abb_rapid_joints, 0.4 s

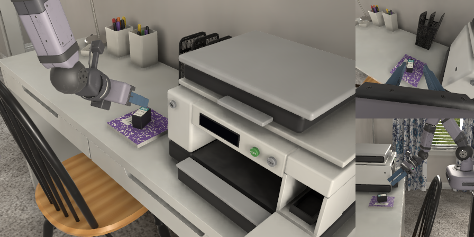R joints 19 27 141 132 45 11, 513 -3 134, 75 30 -59, 37 -93 0, 60. Torso joints 751. Camera 25 -710 604, 58 62 -53, 74 -68 0
MoveAbsJ [18.9,26.8,141.0,131.8,44.8,11.5], vmax, fine, tool0;
g_MoveTo 60.0;
Set_torso [750.6];

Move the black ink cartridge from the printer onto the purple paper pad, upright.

MoveAbsJ [19.0,24.9,141.0,129.6,42.2,14.1], vmax, fine, tool0;
